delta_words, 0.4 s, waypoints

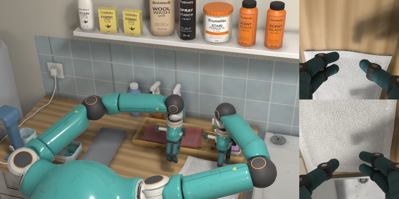R 222 1160 1349, -1 100 0, 34 1 94, 32, tips 0 -25 146, 12 24 147, -12 24 147. L 45 1156 1409, -1 100 -1, 34 1 94, 33, tips 0 26 145, 12 -24 147, -12 -24 146. Base. Camera 1258, -3 54 84, 100 5 0

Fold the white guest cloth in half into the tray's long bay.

R right 36 down 5 near 25 tipaway 0 open 1t500500500i500500500m500500500 L right 40 down 5 near 24 cw 1 open 1t500500500i500500500m500500500 B500500500
